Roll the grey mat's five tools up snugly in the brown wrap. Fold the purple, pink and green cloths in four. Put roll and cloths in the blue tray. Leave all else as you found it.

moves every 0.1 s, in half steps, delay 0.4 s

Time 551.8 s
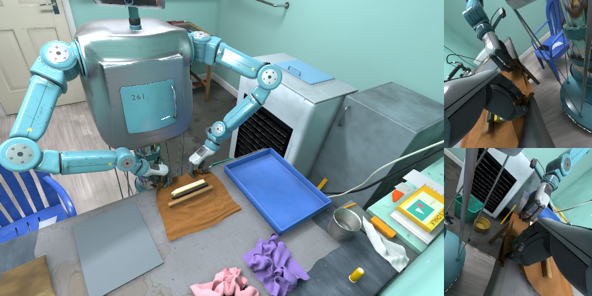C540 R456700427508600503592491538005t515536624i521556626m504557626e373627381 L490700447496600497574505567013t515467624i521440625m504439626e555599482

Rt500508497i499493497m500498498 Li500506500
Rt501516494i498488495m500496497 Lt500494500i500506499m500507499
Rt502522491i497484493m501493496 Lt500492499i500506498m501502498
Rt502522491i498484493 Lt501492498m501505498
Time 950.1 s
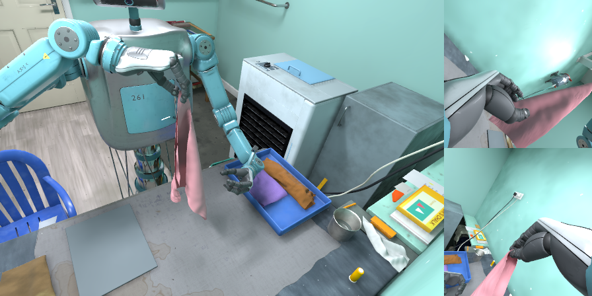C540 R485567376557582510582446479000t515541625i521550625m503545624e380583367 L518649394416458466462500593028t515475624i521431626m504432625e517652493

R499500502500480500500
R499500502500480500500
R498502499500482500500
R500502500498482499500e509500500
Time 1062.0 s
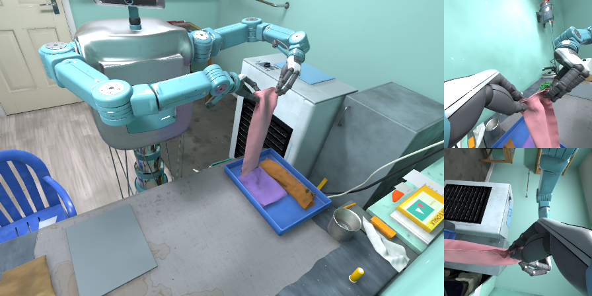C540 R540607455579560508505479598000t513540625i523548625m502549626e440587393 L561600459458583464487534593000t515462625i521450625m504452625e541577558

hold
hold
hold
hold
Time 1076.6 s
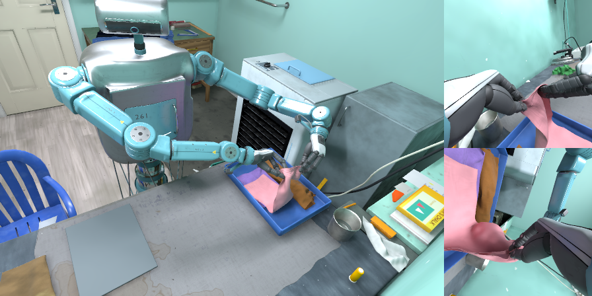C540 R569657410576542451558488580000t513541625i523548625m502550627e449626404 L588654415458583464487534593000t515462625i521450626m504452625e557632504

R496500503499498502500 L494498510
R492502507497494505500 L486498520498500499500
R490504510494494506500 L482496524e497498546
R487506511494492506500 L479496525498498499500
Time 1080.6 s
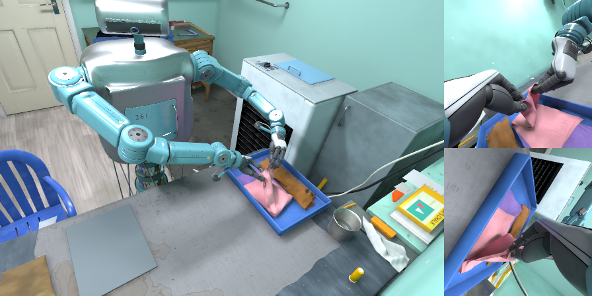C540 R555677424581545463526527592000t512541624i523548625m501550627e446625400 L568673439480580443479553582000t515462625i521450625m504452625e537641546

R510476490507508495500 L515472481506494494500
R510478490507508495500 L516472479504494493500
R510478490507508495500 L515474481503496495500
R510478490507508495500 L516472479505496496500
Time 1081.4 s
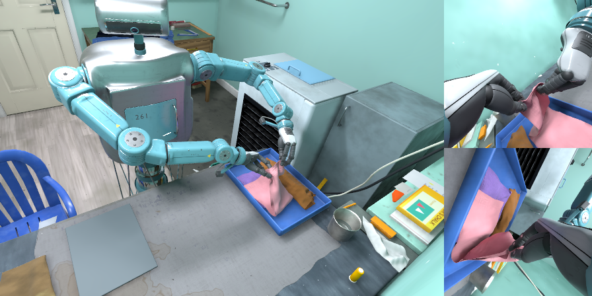C540 R560667419579545459540513591000t512541624i523548625m501550627e445628399 L575661431493585449477549584000t515462625i521450625m504452625e549622542

R513480489507508495500e505492503 L520480477505496496500
R513482489508508493500 L519484474505496496500
R511484488508508493500 L520488472503496495500
R511486488507508495500 L520494472503496495500
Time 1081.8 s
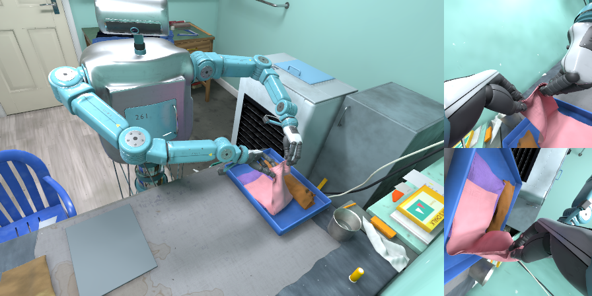C540 R562663417579544457544508589000t512541624i523548625m501550627e446628400 L578656426497587450476547585000t515462625i521450625m504452625e554612538

R511490488507508495500 L518498471505496496500
R510492490508510493500 L517500473
R510492490507510492500 L519500474504498497500
R510494490507508492500e504504509 L519500474505498496500
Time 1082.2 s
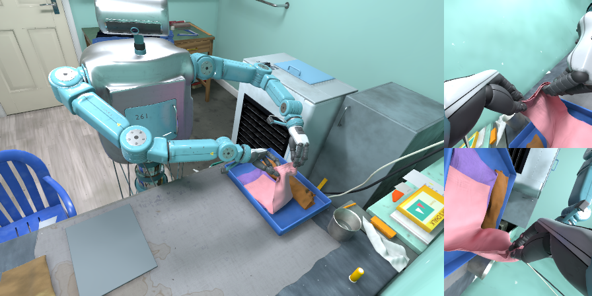C540 R565659414578544455549501587000t513541624i523548625m501550627e447627401 L583653421501588453475546585000t515462625i521450625m504452625e555619533

R509494492507508492500e503500506 L519500474
R508496491506506494500e503504506 L518504476502498497500
R505502491505504496500e502506508 L516508479
R503510495e501506507 L512516486
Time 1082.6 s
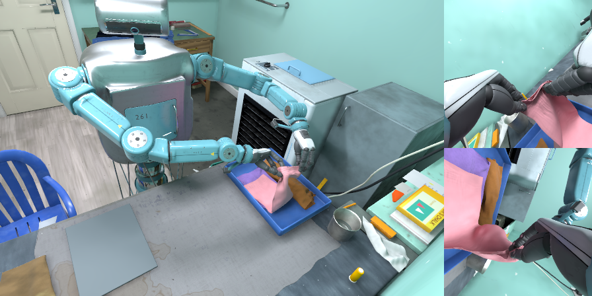C540 R567657412577543452555493583000t513541624i523548625m501550627e447629403 L587653415504590456474543586000t515462625i521450625m504452625e556626525

R501516498e502506505 L507524495501500498500
R498520499498502499500e500510504 L505530498
R499518497e499510506 L506528501
R498512499e500506504 L505518503
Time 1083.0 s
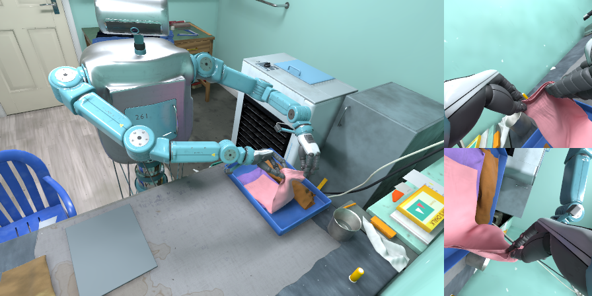C540 R569657410576542451558488580000t512541624i523548625m501551627e448629405 L590654410505590457474543587000t515462625i521450625m504452625e556630518

Re497504501
L503504502
hold
hold
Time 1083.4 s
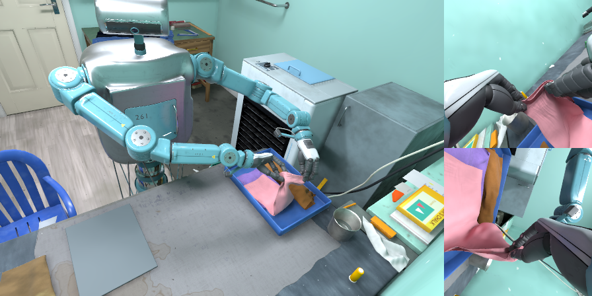C540 R569661410576542450559488580000t512541624i523548625m501551628e449630407 L590659409505590457474542587000t515462625i521450625m504452625e556633517

R497492501 L502490508497498498500
R497484501500498500500 L498478512493498496500
R496480503 L496472516491500495500
R496480503 L493470517492500498500
R495480504 L493468517494500499500
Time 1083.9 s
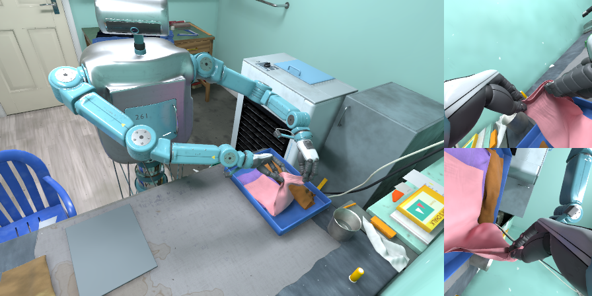C540 R569662410576542450559488580000t512541624i523548625m501551628e449630407 L590659409505590457474542587000t515462625i521450625m504452625e556633517

R495480504501498498500 L491466516494500499500
R495482504 L491468516
R495482504 L491472516498500499500
R496482507500498500500 L492472514
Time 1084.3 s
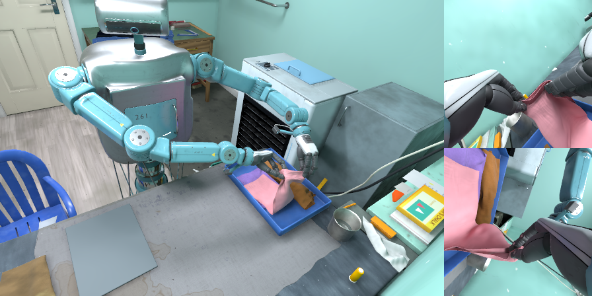C540 R568659411576542451558488581000t512541624i523548625m501551628e448629405 L590655411507588453475547585000t515462625i521450625m504452625e556630522

R496482507e499484486 L492472514
R496482507e499480486 L492472514
R497486505500498500500e500486488 L493476512
R500496500e499494497 L498490503
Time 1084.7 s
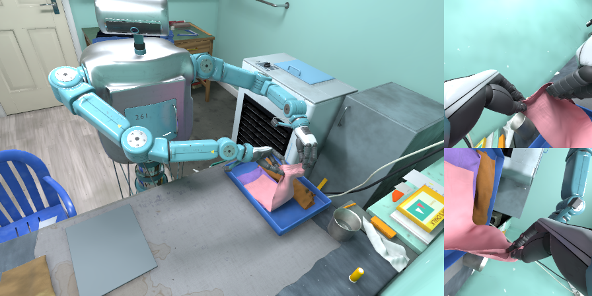C540 R567655411577542452557488581000t512541624i523548625m501551627e447629403 L588648414508587451474550583000t515462625i521450625m504452625e556625527

R503506495500502500500e503500504 L505506491
R507512492e504504509 L511514485
R506516490500504500500e503506511 L512520484
R505514491e503506511 L512520484
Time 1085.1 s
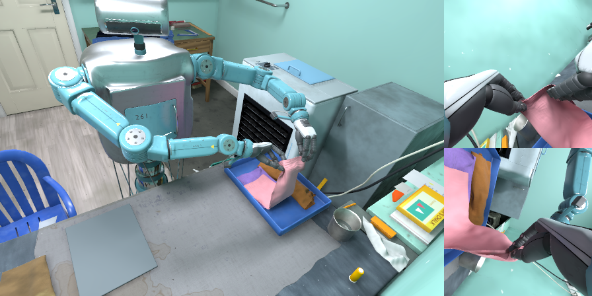C540 R567650413578542453556488582000t512541624i523548625m501551627e447626400 L586641418508586450475550583000t515462625i521450625m504452625e556620530

R504514493500502500500e504506509 L509520484
R503516495500502500500e505506507 L508520486
R503516495e503504506 L508520486
R502514497 L507520488
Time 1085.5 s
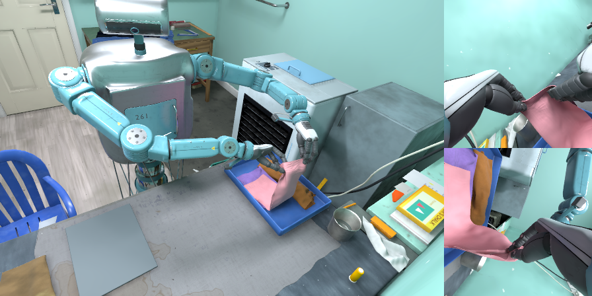C540 R568653411577542452558488581000t512541624i523548625m501551627e447626402 L588644415508586450475550583000t515462625i521450625m504452625e556624527

R502514497 L507520492
R501514498 L506520494
R500512500 L504518493
R500508500 L503512495
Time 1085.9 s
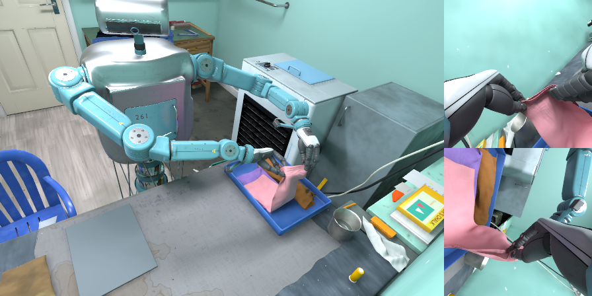C540 R568656410576542451559488580000t512541624i523548625m501551627e448627403 L589648412508586450475550583000t515462625i521450625m504452625e556628523

hold
hold
hold
hold
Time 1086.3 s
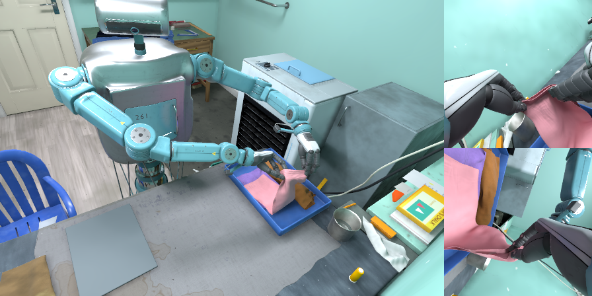C540 R569659410576542451558488580000t512541624i523548625m501551627e449627405 L590652410508586450475550583000t515462625i521450625m504452625e556631521

Re496512503
Re496520507
hold
Re496514507 L498500508
R497502501497498501500 L491502520498500499500
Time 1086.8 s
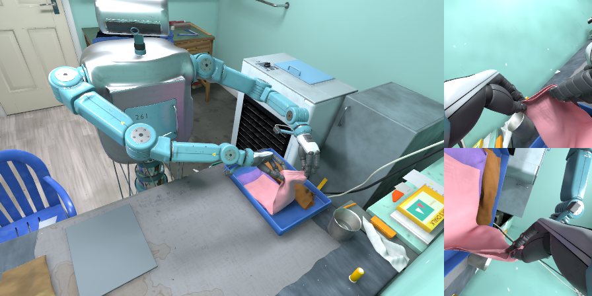C540 R569659410576542451559488580000t512541624i523548625m501551627e449627405 L590653410508586450475550583000t515462625i521450625m504452625e556631520

R496504503496496503500 L483502530
R497504501495496504500 L481502533497500498500
R497506501495496504500 L480504532497498498500
R496506503495496504500 L480504532496498500500
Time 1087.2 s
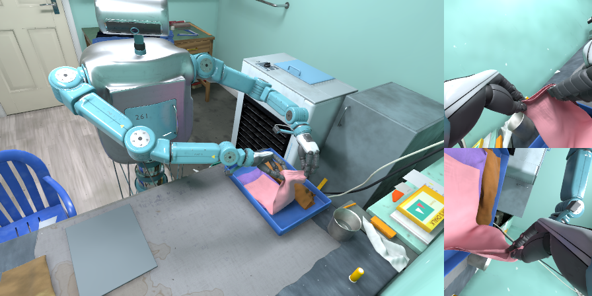C540 R569659410576542451558488580000t512541624i523548625m501551627e448630406 L590653411508586450475550583000t515462625i521450625m504452625e556631521

R496506503497494505500 L480504532
R495508504494494506500 L480506532497500498500
R494508503493492505500 L481508530497498498500
R492510507493490505500 L479510529496498500500
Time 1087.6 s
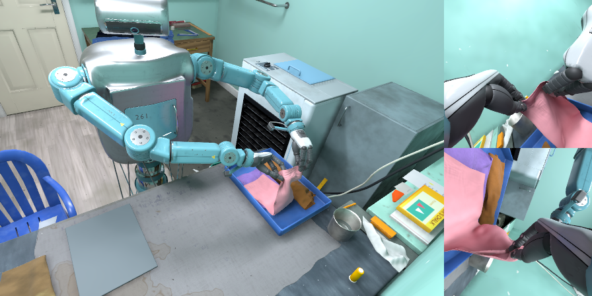C540 R568660410576543452556493582000t512541624i523548625m501551627e448629405 L586653418510585448474553581000t515462625i521450625m504452625e555626530

R489510508493490505500 L479510529496498500500
R487512511492490507500e496496491 L478514531497498498500
R483512514489488508500e492502489 L479516529497498498500
R481514517489486508500e491506488 L480518528495498497500
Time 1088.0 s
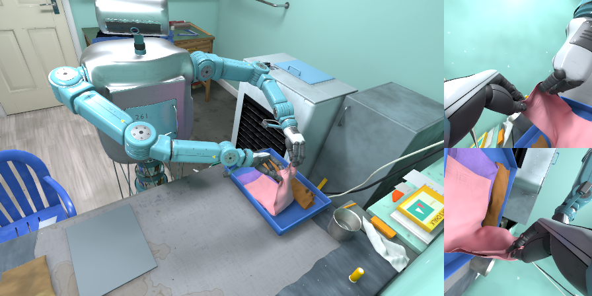C540 R567662412578544454552498586000t512541624i523548625m501551627e449625404 L582655424511583446474555579000t515462625i521450626m504452625e553620537

R480516519489486508500e492510491 L482520529495498497500
R482516520489486508500e490516494 L482522529496498500500
R483516518490486506500e491516495 L481524526496498500500
R485516514491488504500 L483524522495498497500
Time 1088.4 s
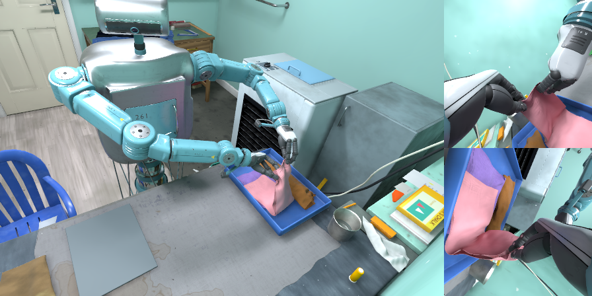C540 R564664415579544458544507590000t512541624i523547625m501551627e448623402 L577657430513581443474558577000t515462625i521450626m504452625e547625544

R487518511491490504500 L484522521495498497500
R487520511491490504500 L484524521
R486520513493490505500e495514502 L485526519496498500500
R487520511493492505500e494518503 L487526518494498499500
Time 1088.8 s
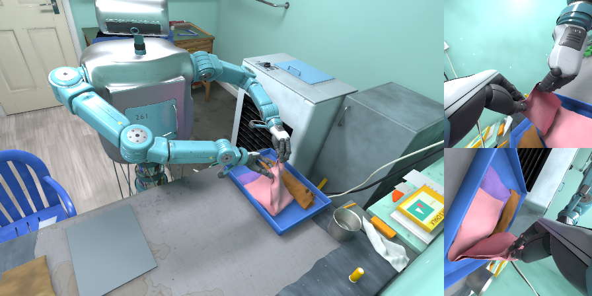C540 R561668420581545463534516593000t512541624i523547625m501551627e447626400 L573662435515579440473562574000t515462625i521450626m504452625e540631550

R489520512491492504500e495516504 L487528518497498498500
R489522512492492502500e498510503 L487528518497498498500
R490520510492492502500e496508503 L487526515497498498500
R491520508492494502500e496512503 L488526516497500498500
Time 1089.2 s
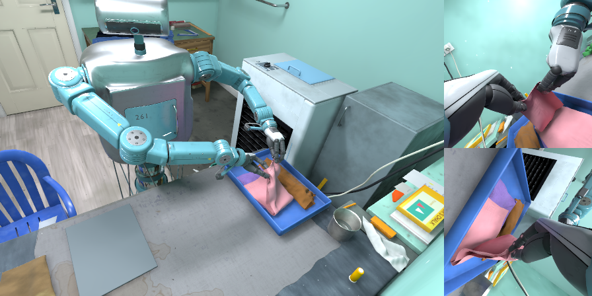C540 R558672423582545466526523594000t511541624i523547625m501551627e446627400 L570666439517576437473565571000t515462625i521450626m504452625e534635553

R493516508495494502500e498512503 L490520513497500498500
R498508503 L496512507
R498502499500500500500
hold
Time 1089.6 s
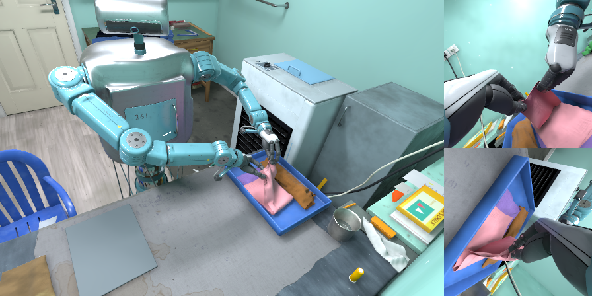C540 R556676425583545468520529593000t511542624i523547625m501551627e445630401 L568671443519574435473567569000t515462625i521450626m504452625e529638556

hold
hold
R504490493503504499500 L507488492503500502500
R510480487508508498500 L512478484505502503500
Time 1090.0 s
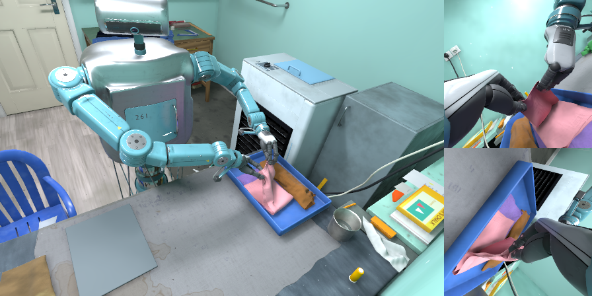C540 R555678426584545469518531593000t511542624i523547625m501551627e445631401 L567674444519573434473569568000t515462625i521450626m504452625e527639557

R513474482511510497500 L514470478505502503500
R514472480511512497500 L518466476505502503500
R514470480510512494500 L519464474506504501500
R514470483510512494500 L520466472506504501500
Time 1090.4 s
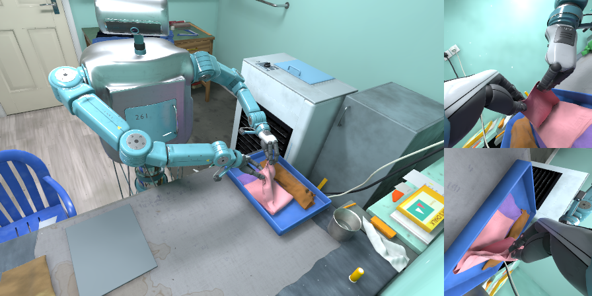C540 R555677426584545468519530593000t511542624i523547625m501551627e445631401 L567673443519573435473568568000t515462625i521450626m504452625e527639557

R514474480512512495500 L521468471507502504500
R514474480510512494500 L521470471505502503500
R513474482510512494500 L521470471506502501500
R513474482510512494500 L520470472506502501500
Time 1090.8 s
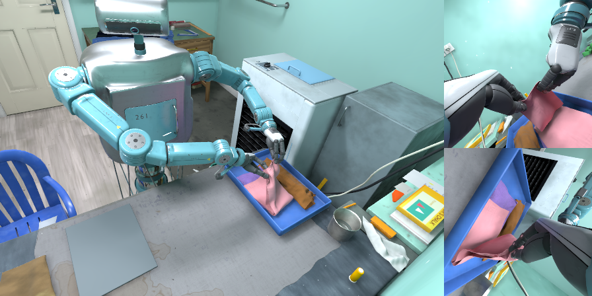C540 R558671422582545465528522594000t511542624i523547625m501551627e445630401 L571666438516576438473564572000t515462625i521450626m504452625e534636553

R513474482510512494500 L518468471503502502500
R512474484508512493500 L518470469503502502500
R512474484508512493500e503492499 L519472470503502502500
R512478484510512494500e504486497 L520474468504502500500
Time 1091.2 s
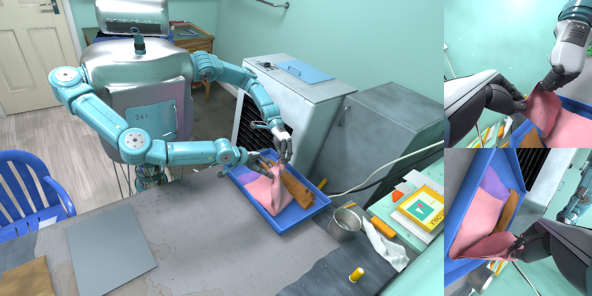C540 R561665418580545461537514592000t511541624i523547625m501551627e445629401 L575659432514579441473561575000t515462625i521450625m504452625e541631548

R513480482510512494500e504490500 L521476466504502500500
R513486482508512493500 L523480467506502501500
R514490480508512493500 L523488467
R513496482508510493500 L524492465503502502500
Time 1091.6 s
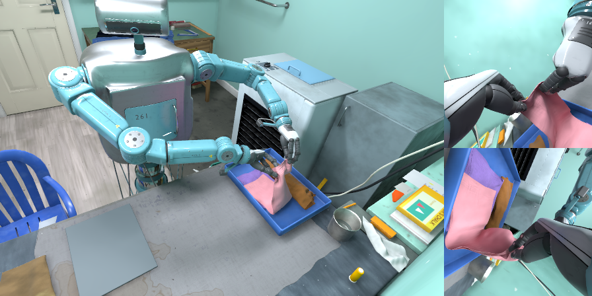C540 R563661414579544458544507590000t512541624i523547625m501551627e446628400 L579654426512581443474558577000t515462625i521450625m504452625e549624542

R511498481507508495500e504494505 L520498465503502502500
R510500483506506494500e505492503 L517500466504502500500
R507502483506506494500e503498504 L516504468504502500500
R506504485506506494500 L516504468503502502500
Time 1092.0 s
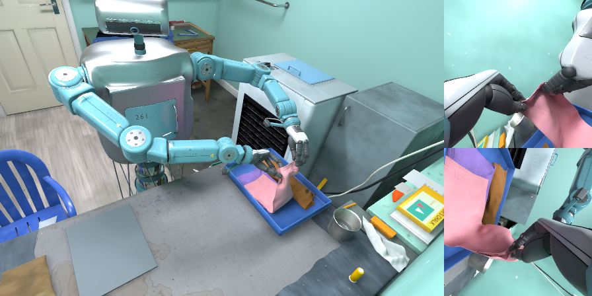C540 R566657410577544454553498585000t512541624i523547625m501551627e447627401 L584650419511583446474555580000t515462625i521450625m504452625e554620535

R506504485505506496500 L516506468503500502500
R504504484503506495500 L515508469504500500500
R504506489 L513512473
R503510490 L510514478
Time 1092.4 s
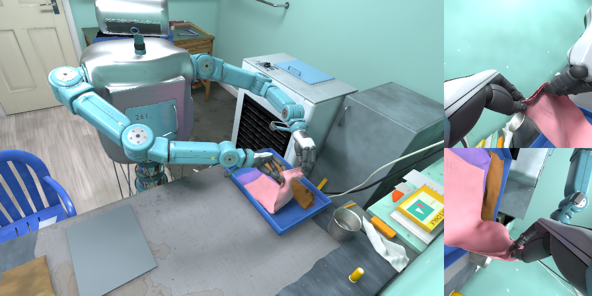C540 R568657406576543452556492582000t512541624i523547625m501551627e448626403 L587651412509585449475552582000t515462625i521450625m504452625e556627526

R503512495501500498500 L508518486
R502516497 L507520492
R501518498 L506522497
R501516498 L505522498
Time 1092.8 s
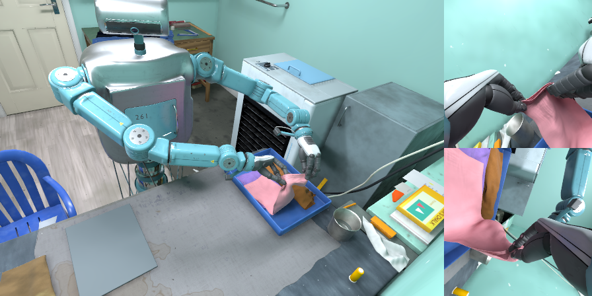C540 R569659403576542451559488580000t512541624i523547625m501551627e448627404 L590653405508587450475550583000t515462625i521450625m504452625e556631517

R499510497 L503514499
hold
hold
R500500500
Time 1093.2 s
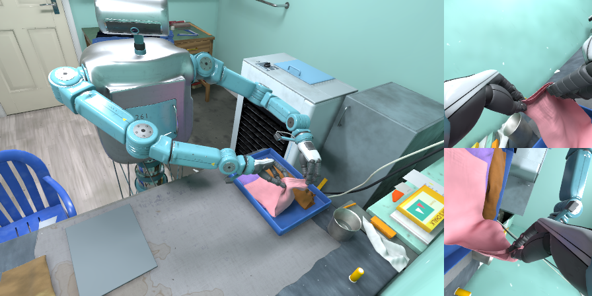C540 R569662403576542451559488580000t512541624i523547625m501551628e450625405 L591657403508587450475550583000t515462625i521450625m504452625e556634514

hold
hold
R499500502499500502500 L498500515498500499500
R499500506498498503500 L492498530
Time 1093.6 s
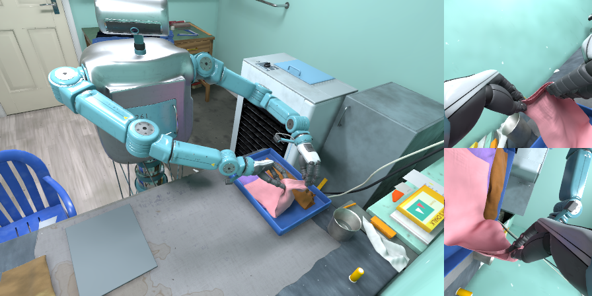C540 R569663403576542451558488580000t512541624i523547625m501551628e450624405 L591658403508587450475550583000t515462625i521450625m504452625e556635514

R500502509498498503500e499504502 L487498539497498498500
R500502509496496503500e498508503 L486498538
R498504508496496503500e498508503 L485500535497498498500
R498502508496496503500e499504502 L483500534
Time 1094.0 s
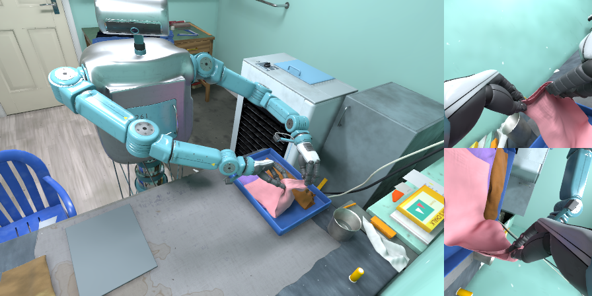C540 R569663403576543451558489580000t512541624i523547625m501551627e450624405 L590658405508586450475550583000t515462625i521450625m504452625e555634515

R497502510497496505500e498502499 L482500536496500500500
R497504510497496505500e497504496 L483500534496500500500
R494506510495494504500e497506494 L481502533497498498500
R490508510493492505500e493506492 L480504532497498498500
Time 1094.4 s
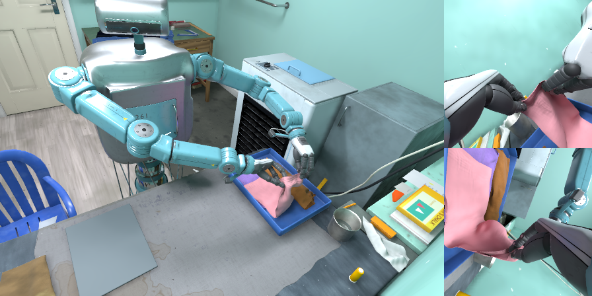C540 R569663405576543452556492582000t512541624i523547625m501551627e450625406 L587657412510585448474553581000t515462625i521450625m504452625e555630524

R488508514493490505500e492506491 L480508532497498498500
R487510515491490504500e493506492 L481512530496500500500
R487514515490488506500e493508492 L483518530496498500500
R486514517490486506500e492508493 L484520528495498497500
